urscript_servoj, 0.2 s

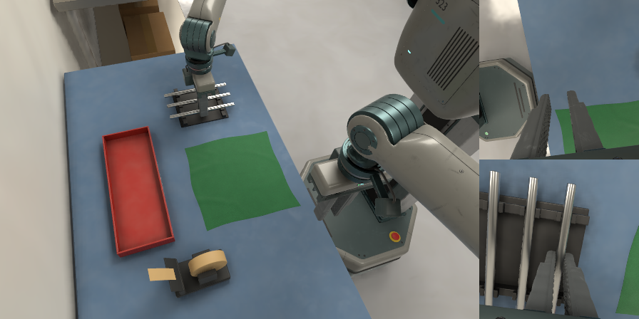R joints 92 37 -108 95 -91 73 -123, 634 -220 28, 0 0 -100, -1 100 0, 12. L joints 102 51 -95 125 -81 90 -17, 489 241 188, 0 0 -100, 100 0 0, 24. Torso joints 672. Base. Camera 757 425 756, -20 -51 -84, -95 30 5
servoj([1.6006, 0.6499, -1.8874, 1.6622, -1.5805, 1.2705, -2.1446]) # right
rq_move(232) # right
servoj([1.7852, 0.8971, -1.6567, 2.1847, -1.4181, 1.5631, -0.2918]) # left
rq_move(208) # left
set_torso([0.672])
set_base([0.000, 0.000, 0.0000])

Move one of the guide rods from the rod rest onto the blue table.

servoj([1.6148, 0.6530, -1.8813, 1.6678, -1.5676, 1.2843, -2.1463]) # right
rq_move(255) # right
set_base([0.000, 0.000, 0.0005])
